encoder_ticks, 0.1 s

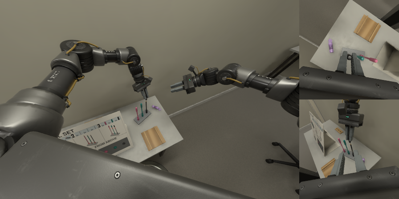R joints 87 27 -101 83 -27 35 -117, 579 -12 327, -12 85 -52, 99 15 1, 26. L joints 91 25 -108 77 -64 28 -156, 555 155 227, -23 -36 -91, -85 52 1, 12. Torso joints 827. Base. Head 14 52. Camera 124 19 766, 60 15 -78, 25 -97 0
3037,2361,895,2991,1741,2443,715,26,3079,2328,823,2924,1325,2362,276,12,827,0,0,2048,2211,2636

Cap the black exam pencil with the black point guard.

3037,2361,895,2991,1741,2443,715,26,3075,2328,821,2920,1328,2360,274,0,827,0,0,2048,2210,2636
